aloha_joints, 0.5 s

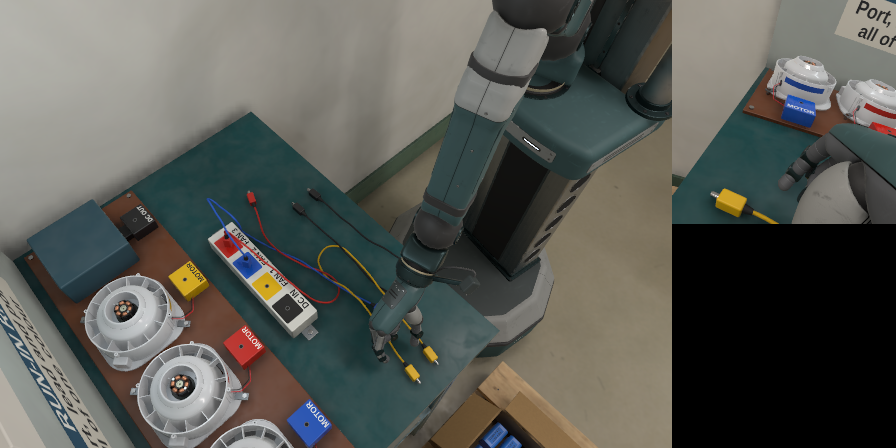R joints -23 44 120 -27 35, 543 241 34, 3 39 -92, 100 -7 0, 28, tips 15 17 124, 15 77 125, 6 44 74. Torso joints 652. Camera 793 427 914, -29 -44 -85, -83 56 -1
[-0.405, 0.776, 2.097, -0.477, 0.614, 0.29, 0.015, 0.017, 0.124, 0.015, 0.077, 0.125, 0.006, 0.044, 0.074, 0.652]

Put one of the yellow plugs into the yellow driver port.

[-0.423, 0.795, 2.075, -0.476, 0.621, 0.22, 0.015, 0.022, 0.124, 0.015, 0.073, 0.125, 0.006, 0.044, 0.075, 0.652]
